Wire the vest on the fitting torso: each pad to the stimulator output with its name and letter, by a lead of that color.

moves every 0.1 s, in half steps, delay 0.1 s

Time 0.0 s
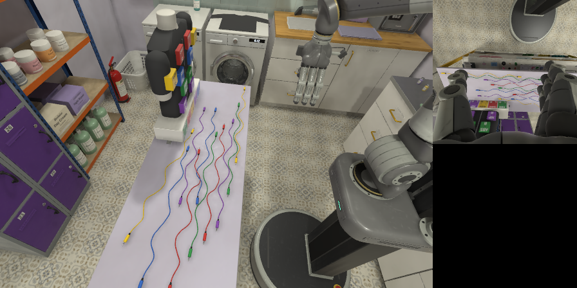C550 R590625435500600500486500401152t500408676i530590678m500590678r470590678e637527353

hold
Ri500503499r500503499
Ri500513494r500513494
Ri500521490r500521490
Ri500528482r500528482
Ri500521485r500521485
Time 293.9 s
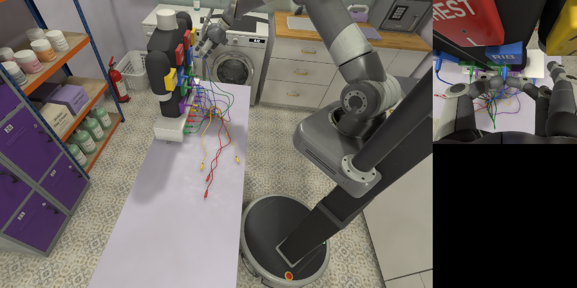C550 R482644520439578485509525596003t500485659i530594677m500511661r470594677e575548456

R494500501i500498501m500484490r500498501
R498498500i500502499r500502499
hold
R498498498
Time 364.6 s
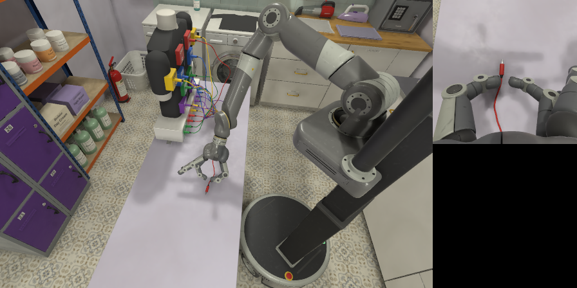C550 R498714375476578442403486521013t500480658i530624657m500517660r470622659e553578454

R500524490
R501516496
R498510500
hold
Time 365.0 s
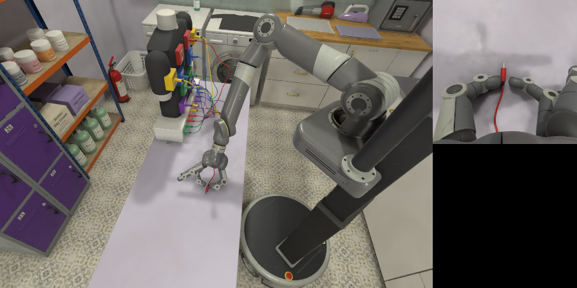C550 R498720372476578442403486521013t500480658i530624657m500517660r470622659e551584453

Rt500500501
hold
Rt500503501m500496500r500503497
Rt500504501m500495500
Rt500504501m500495500
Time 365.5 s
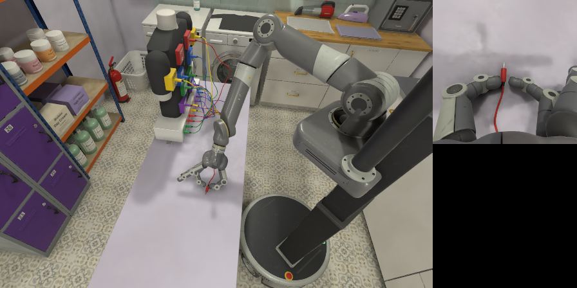C550 R498720372476578442403486521012t500481657i530624657m500517660r470622659e551584453

Rt500503501m500495500r500503497
Rt500500501m500495500
Rt500504497i500497502m500490494r500501499
Rt500511493i500493506m500480486r500498501
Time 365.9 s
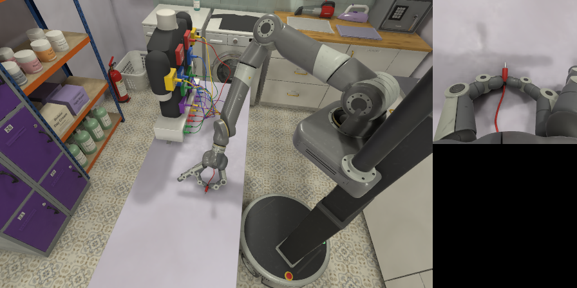C550 R498720372476578442403486521004t500485658i530624657m500512661r470621660e551584453

Rt500517488i500493506m500472478r500495504
Ri500492506r500493505
Rt500519488i500492506m500471478r500494504
R502500500i500492506r500494504
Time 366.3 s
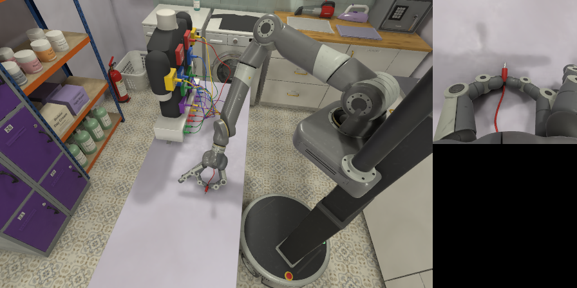C550 R497720372476578442403485521004t500484657i530617663m500512660r470615665e551584453

R502488500i500492505r500495504
R500470498500502498500i500492505
R494446499500506498500i500492505m500470478
R488422500500508500500t500516490i500492505m500474482r500500499
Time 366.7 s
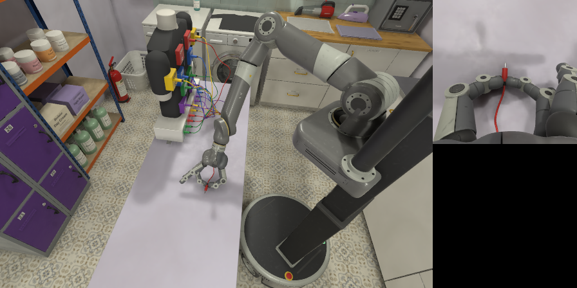C550 R497717372475578443404485522004t500485658i530607670m500512661r470607671e552582454

R485402505502510500500t500512492i500492504m500479486r500497501
R482392510502512500500t500509494i500491504m500483489r500498501
R480390514502516502500i500494503r500502499
R482390520502516502500t500511493i500495502m500480487r500506496
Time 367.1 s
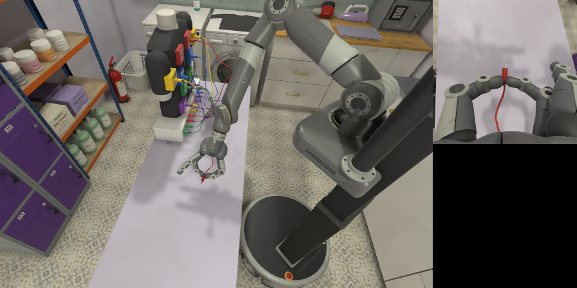C550 R494697374470579446406484529004t500485658i530598675m500512661r470601675e557562450

R481390528500516502500t500513492i500498501m500478485
R482392530500518502500t500515491m500475483r500505497
R483394536502520502500t500517489m500473480e556400445
R484396542502522502500t500518488m500470478e558404435
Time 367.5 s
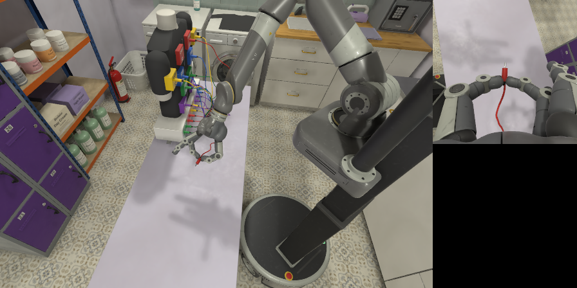C550 R489673380462579452411482542004t500485658i530594677m500512661r470602674e568540443

R484398548503524504500e562414434
R485402554503524504500
R486406560503524504500
R487408566503526504500
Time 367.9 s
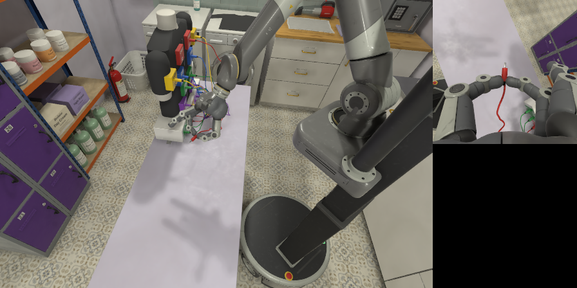C550 R486653388454580461419480555004t500485658i530594677m500512661r470607671e581520428

R488414570504526501500
R489418576504528501500
R490424582505530503500
R494432589505532503500
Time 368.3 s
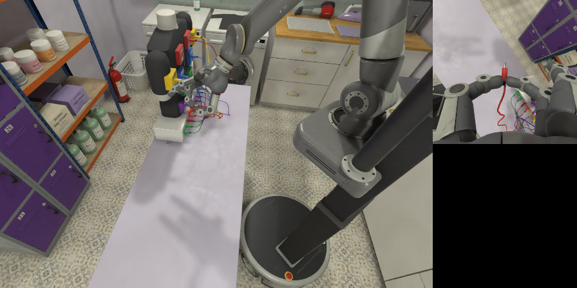C550 R483631406445580475434476571004t500485658i530594677m500512661r470607671e593509411

R495440595505532503500
R496448597505534505500
R495458603507536505500
R498468607507536503500
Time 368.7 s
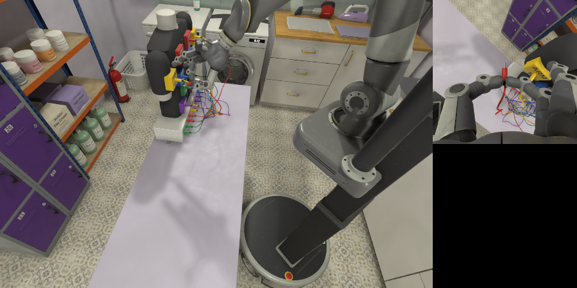C550 R482619424439579490451473583004t500485658i530594677m500512661r470607671e599505403

R498480609507536503500
R500492608507538505500
R500506610507542505500
R498518607507542505500
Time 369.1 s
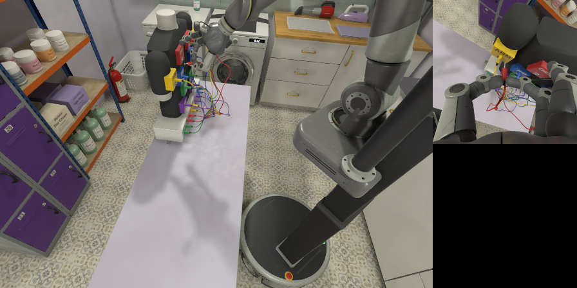C550 R482612451437577513480468592004t500485658i530594677m500512661r470608671e598505403

R493528595507538505500
R490534580507534503500
R487532554504522501500
R484524530504510501500
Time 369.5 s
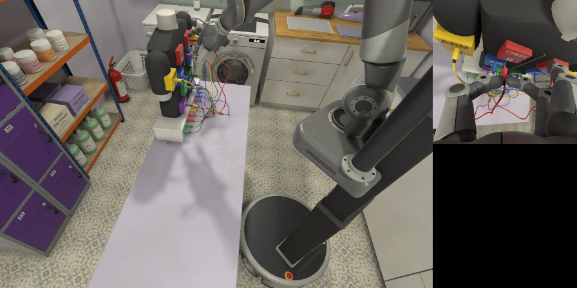C550 R480617473442574533508464593004t500485658i530594677m500512661r470608671e588508405

R491514514t500517488m500472479
R498506502t500514491i500497501m500477484r500498501
Rt500511493i500495502m500482488r500497502
Rt500509494i500496501m500485490r500498501
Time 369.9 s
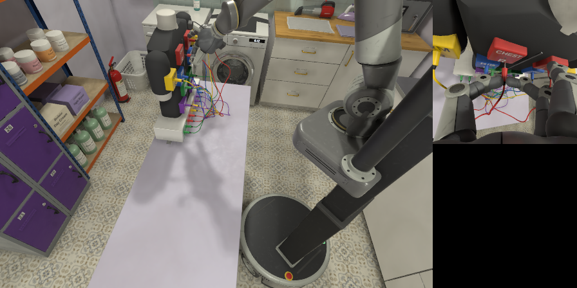C550 R478621477443573537512463592004t500485658i530594677m500512661r470607671e582511406

Ri500500499
Rt500509495i500503499r500501499
R500500500
R498500500500502500500
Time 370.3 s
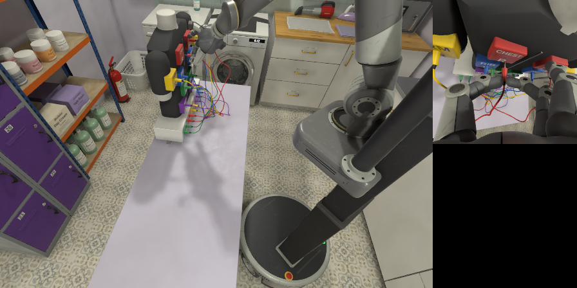C550 R478621477443573537512463592004t500485658i530591677m500512661r470602674e582511406

R494502501500504498500
R490500500499506496500
R490498500i500501499r500506496e482504483
R494500499500502498500e490502492
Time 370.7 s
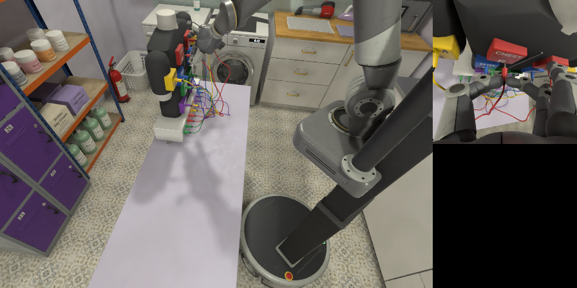C550 R477621477445574538514463592004t500484658i530593677m500512661r470602674e579511403

R496500503e491504496
R492500502e491504498
R492500500e494502499
R496500499e496502501
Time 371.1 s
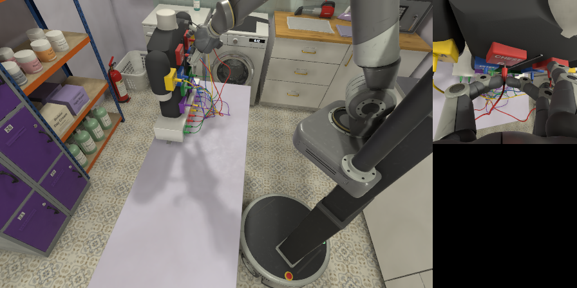C550 R476621478446575539514463592004t500484658i530594676m500512661r470603674e577512402

R498498500e498502500
Re498502500
R498500500
hold
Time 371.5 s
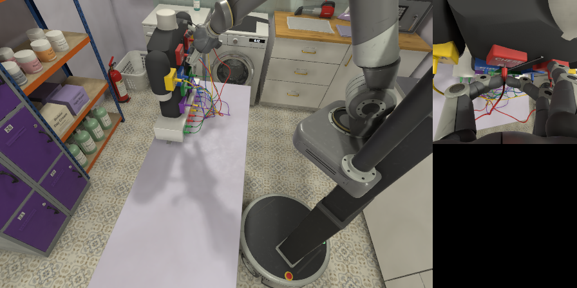C550 R475621477446575539514463592004t500484658i530594676m500512661r470603674e577512402

hold
hold
hold
hold
R498498500502502498500
